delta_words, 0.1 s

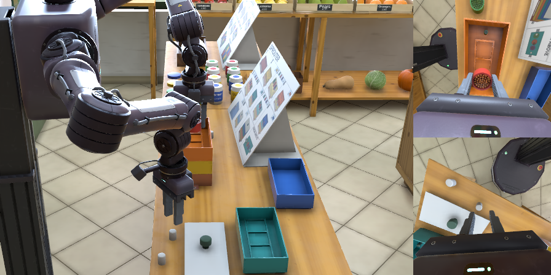R -68 777 1111, 0 100 1, -58 -1 82, 33. L -26 676 1423, 0 100 0, 100 0 4, 42. Base. Camera 840, 1 45 89, 100 -2 0

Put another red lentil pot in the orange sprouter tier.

R down 4 near 8 cw 2 L right 1 down 6 away 2 tipaway 0 close 10 B500500500
